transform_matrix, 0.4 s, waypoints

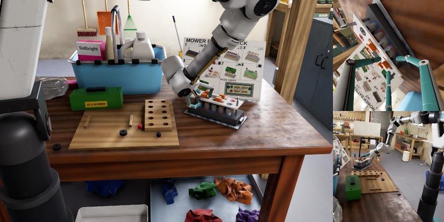R 433 -634 96, 44 -62 -65, 57 75 -33, 52, tips 0 -32 199, 29 16 200, -27 16 200. Base. Camera -524 -159 596, 84 -27 -47, -31 -95 0
matrix: -0.693 0.568 0.444 0.433 0.221 0.753 -0.619 -0.634 -0.686 -0.331 -0.648 0.096; gripper: 0.052; thumb: 0.000 -0.032 0.199; index: 0.029 0.016 0.200; middle: -0.027 0.016 0.200
base: 0.000 0.000 0.000

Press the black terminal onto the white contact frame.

matrix: -0.693 0.568 0.444 0.424 0.221 0.754 -0.619 -0.621 -0.686 -0.331 -0.648 0.111; gripper: 0.051; index: 0.027 0.015 0.200; middle: -0.027 0.015 0.200
